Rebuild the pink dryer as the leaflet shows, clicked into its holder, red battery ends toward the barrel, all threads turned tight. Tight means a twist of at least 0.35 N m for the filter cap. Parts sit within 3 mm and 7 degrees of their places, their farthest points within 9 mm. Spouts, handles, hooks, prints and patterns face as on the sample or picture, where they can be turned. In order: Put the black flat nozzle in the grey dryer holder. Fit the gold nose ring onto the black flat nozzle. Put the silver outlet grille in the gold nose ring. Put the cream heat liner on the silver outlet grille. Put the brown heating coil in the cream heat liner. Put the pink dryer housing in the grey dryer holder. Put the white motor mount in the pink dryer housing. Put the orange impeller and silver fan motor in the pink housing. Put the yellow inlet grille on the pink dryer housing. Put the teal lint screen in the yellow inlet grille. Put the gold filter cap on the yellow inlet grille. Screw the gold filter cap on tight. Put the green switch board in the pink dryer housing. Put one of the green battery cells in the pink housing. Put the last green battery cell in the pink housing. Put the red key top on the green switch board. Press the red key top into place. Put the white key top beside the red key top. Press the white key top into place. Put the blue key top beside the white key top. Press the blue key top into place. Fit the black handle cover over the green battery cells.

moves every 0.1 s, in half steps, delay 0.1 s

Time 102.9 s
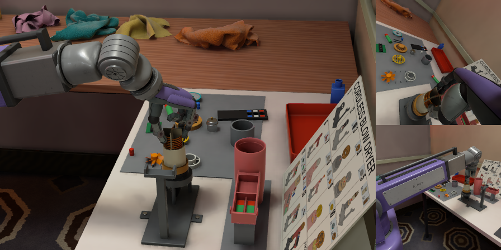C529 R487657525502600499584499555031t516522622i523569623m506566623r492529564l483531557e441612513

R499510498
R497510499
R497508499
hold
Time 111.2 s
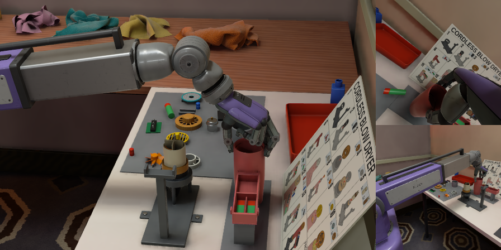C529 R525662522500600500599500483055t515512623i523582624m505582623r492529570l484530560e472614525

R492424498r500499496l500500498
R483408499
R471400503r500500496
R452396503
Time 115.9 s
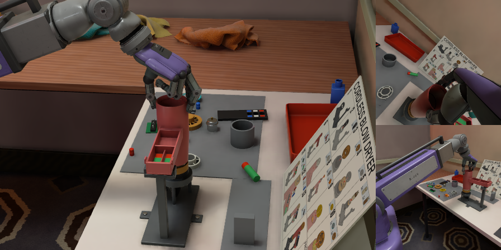C529 R487639526498600499598501481055t515512623i524582624m507583623r492529564l483531557e436597530

hold
hold
hold
R498498497500498500500
R498498497500496500500
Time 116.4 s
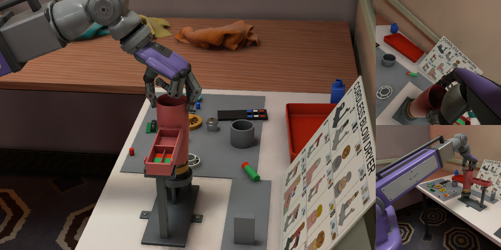C529 R487639526498600499598501481055t515512623i524582624m507583623r492529564l483531557e436597530

R499498498500494500500
R497498499500494500500
R497498499500498500500
R499498498500504500500
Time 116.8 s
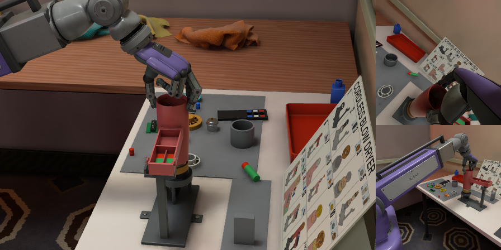C529 R487639526498600499599502484055t515512623i524582624m507583623r492529564l483531557e436597530

R499498498500508500500t505543484
R499498498500508500500
R497498499502508499500
R496498498502508499500
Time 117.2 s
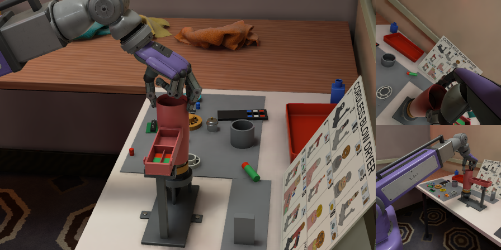C529 R487639526498600499598502479055t516512623i524582624m507583623r492529564l483531557e436597531

R497496499500504500500
R499496498500498500500
R499498498500494500500
hold
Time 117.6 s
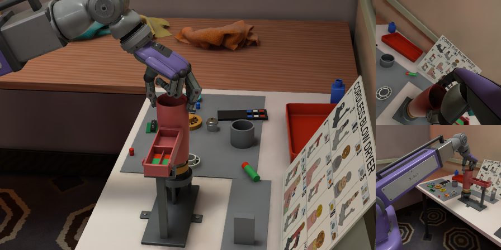C529 R487639526498600499598502479055t516512623i524582624m507583623r492529564l483531557e436597530

R497498499500498500500
hold
hold
hold
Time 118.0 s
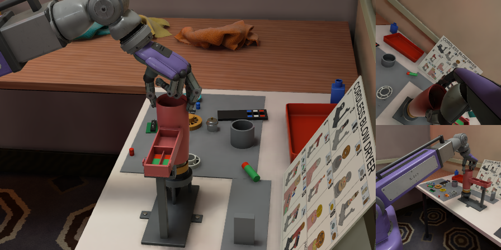C529 R487639526498600499598502480055t516512623i524582624m507583623r492529564l483531557e436597530

R499500498
R499504498
R498508497
R496508498
hold
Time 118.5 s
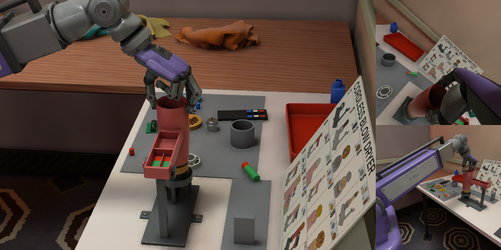C529 R487640526498600499598502480055t516512623i524582624m507583623r492529564l483531557e436598530

hold
hold
R499504498
R499510498
R499516498
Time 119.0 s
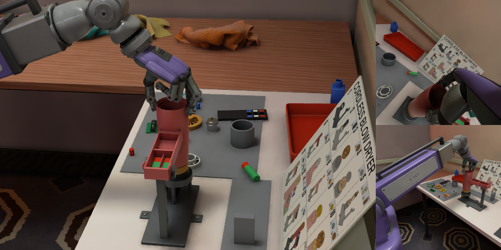C529 R487641526498600499598502480055t516512623i524583624m507583623r492529564l483531557e436598530

R499520498
R499526498
R499530498i498481499m499475493
hold
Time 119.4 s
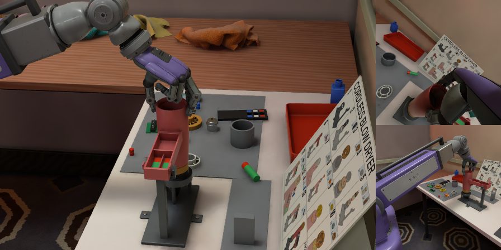C529 R487642526499600499598501480055t516512623i524583624m507582623r492529564l483531557e436600530

hold
R499510498
R499498498
R499496498
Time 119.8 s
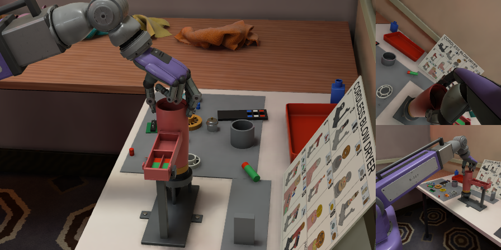C529 R487642526498600499598501480055t516512623i524583624m506583623r492529564l483531557e436600530

R499498498
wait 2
Rt501524495i499490500m500487498r500500499
Rt499500500i499500500m500501500r500500501
Rt500499500i500501500r499500500
Rm500501500r500500499
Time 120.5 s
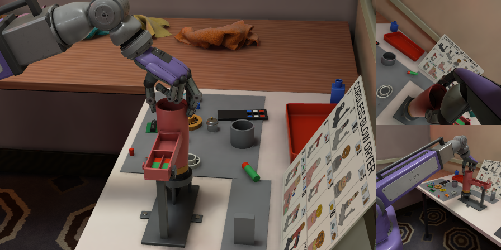C529 R487641526498600499598502480059t516510623i523584623m506584623r492529565l483531557e436599530

Rt500501500i500501500r500500499
Rt500501500m500501500
Rt500496500i500504500m500505500r500500501l500500501
Rt500490499i500511498m500510500r500500503l500499505
Rt499489499i500514497r499501509l500501508
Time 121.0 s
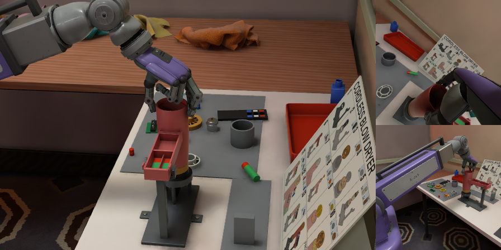C529 R487641526498600499598502480065t516508623i524587623m506587623r492529565l483530557e436599530

Rt499494499i500509498l500501506
Rt499499500i500503499r499501506l500502508
R499488498i500499500r499502504
R499472498t500501500i500498501r500501503l500501506
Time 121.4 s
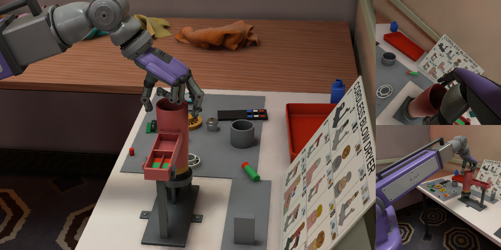C529 R487641526498600499598502480081t515500622i524598621m506594623r492530574l482531566e436599530

R499462498t500501500i500498501r500501503l500501502
R497462499i500498501l500501502
R497472499i500497501l500501502
hold
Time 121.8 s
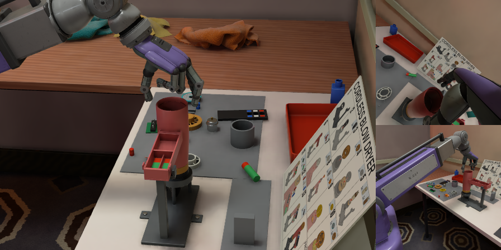C529 R487634526498600499598502480079t515501622i524595622m506594623r491531578l482532570e436593530

Rl500500501
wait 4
Ri500501500m500498500
Rt500497500i497504499m499488499
Rt500493500i495507498m499460487
Rt500490500i494508497m500449472
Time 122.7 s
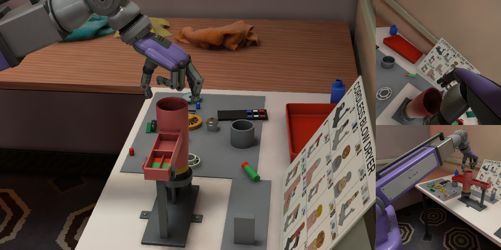C529 R487634526498600499598502480077t515500622i522596621m506587622r491531579l482532570e436593530

Rt500492500i494506498m500459469
Rm501481480
Ri498502499m501494492
Rm501496493
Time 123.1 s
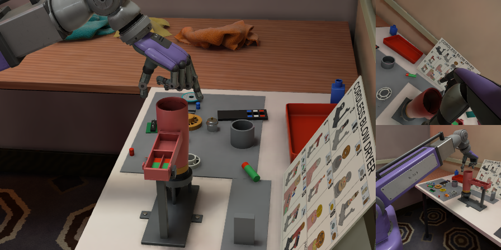C529 R487634526498600499598502480066t515491622i515603619m506540593r491531579l482532570e436593530

Ri500499500
R501500509499502498500t500504500i500496502
R504500524499504498500t500507500i500493502
R504506543501510497500t500510500i500491503
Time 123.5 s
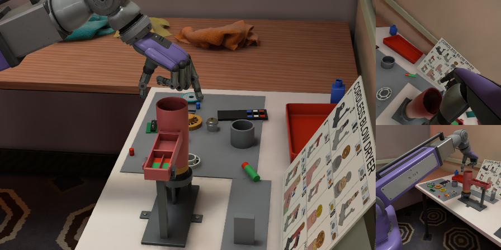C529 R487634526498600499598501480063t515491622i515602619m507537587r491531579l482532570e436593531

R507514558499514496500t500510499i500491502
R510530570499518496500t500510496i500492499
R513548578501520494500t500511490i500491493
R513566578501520494500t500510487i500491488
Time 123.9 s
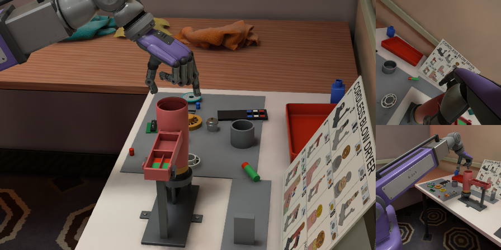C529 R489637537500600498596499471045t515503621i515591622m507536587r491531579l482532570e437596542

R510580570499516496500t501510488i501490485
R507590558499514496500t500505493i500496492
R505598544499512496500t501505496i501496494
R505602533501508497500t500502499i500499500r500500499
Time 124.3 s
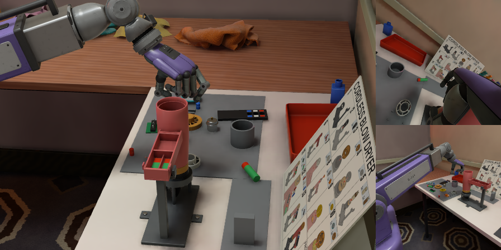C529 R492655552504600498591496459027t516516607i516580607m507536587r491531579l482532570e438614559

R503600522501504497500t501508498i501492498m500499498r500499497l501500499
R500590514499504498500t500502499i500499499m499500500r500500499l500500501
R498576508t500503500i500498499l501500500
R499558503t500498500i500502499m500501501l500500501
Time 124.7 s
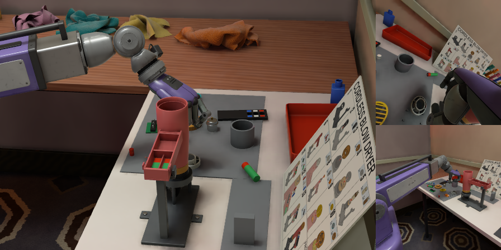C529 R492675557505600497589494456020t516521605i517575605m506536586r491531578l482532570e439630563

R500544500i500501500m500500501
R499526498
hold
hold
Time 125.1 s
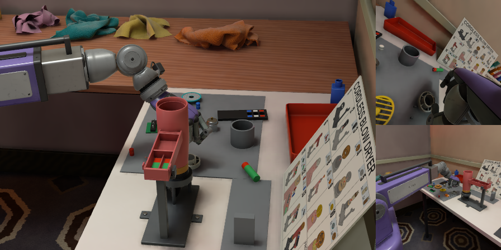C529 R492683557505600497589494455022t516520606i517577605m506536587r491531578l482532570e439635563

R497498499
hold
hold
R499514498
R497528499
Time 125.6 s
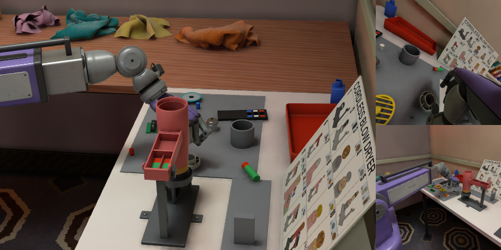C529 R492683558505600497589494455022t516519606i517577605m506536587r491531578l482532570e438635563

R497536499
R497534499
R499530498
R499526498
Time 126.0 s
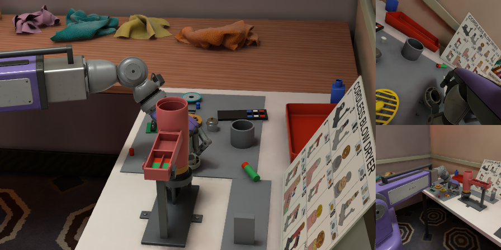C529 R492691558505600497589494455022t516519606i517577605m506536587r491531578l482532570e438642563

R499520498
R497514499
hold
hold
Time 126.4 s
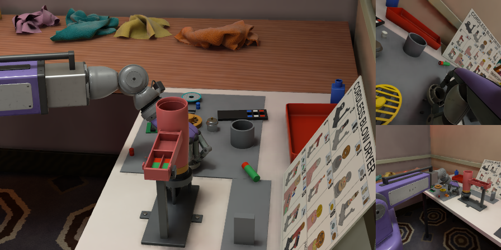C529 R492694558505600497589494455022t516519606i516577605m506536587r491531578l482532570e438644563

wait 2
Rt500501500
Rt501504499
hold
Rt501504499
R500500500t500501500i501497499m500500499
Rt500503499i501493498m500499496r500499496l501500498
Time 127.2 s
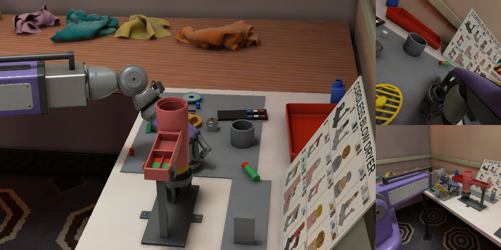C529 R492694558505600497589494455021t517521605i517578605m506536587r491531578l482532570e438644563

Rt500504499m501498496l502499496
Rm501498496r500499496
Rt500505499m501498496r500499496l502499496
R499490498m500498496r500499496l501499496
R499476498m500499496r500499496
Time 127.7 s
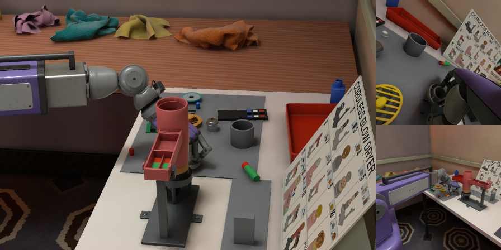C529 R492694558505600497589494455019t517521605i517577605m507534581r492530574l483531565e438644563

R502454496t500505498i500495499m500499496r500499496l501500497
R507436493502498499500t501506498i501494499m500499496r500499496l501500497
R516420487m500499496r500499496l501500497
R523408480501496502500m500499496r500499496
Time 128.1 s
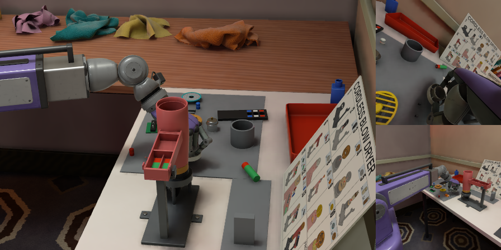C529 R493687557505600497590494456017t517522605i517575604m507533577r492529570l484530561e439638562

R531398475501494502500m500500496r500499496l500500498
R534394468500490500500
R534396461500490500500
R531396456500488500500t500507498m500501497r500500497l500501499
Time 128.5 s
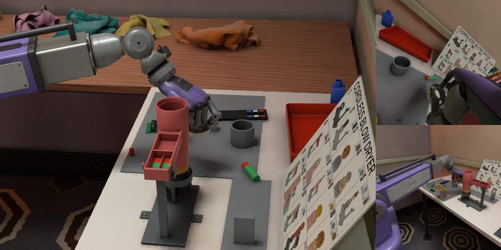C529 R499665552505600498592495461017t517522605i517575605m507532572r492528566l483530558e446618556

R522398450500488500500
R510400446500486500500
R492404441501486502500
R473410437501484502500
